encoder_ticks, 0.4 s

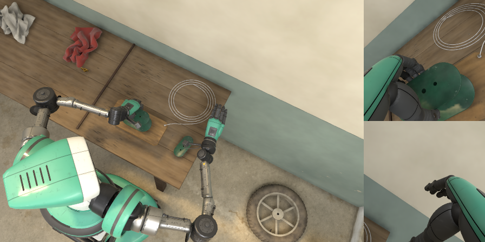R joints 61 75 -76 104 -46 -23 126, 620 -308 221, 75 15 -64, 63 12 77, 96, tips 15 -12 123, 21 105 124, 5 107 125, -13 106 122, -28 104 102. L joints 74 36 -77 120 40 -91 79, 454 33 178, 0 -3 -100, -100 -1 0, 65, tips 16 -6 124, 21 -87 125, 4 -85 125, -13 -88 122, -28 -85 109. Torso joints 291. Base. Camera 3 -422 1776, 31 14 -94, 49 -87 3
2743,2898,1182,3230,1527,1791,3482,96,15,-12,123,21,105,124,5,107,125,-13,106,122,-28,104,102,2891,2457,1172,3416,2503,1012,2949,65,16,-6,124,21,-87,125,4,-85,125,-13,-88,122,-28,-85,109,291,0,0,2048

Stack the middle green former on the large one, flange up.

2743,2898,1182,3230,1527,1791,3482,96,15,-13,123,21,106,124,5,107,125,-13,107,121,-27,104,102,2879,2458,1163,3414,2487,1021,2953,50,15,-21,123,21,-80,125,4,-80,125,-13,-86,122,-28,-84,109,291,0,0,2048
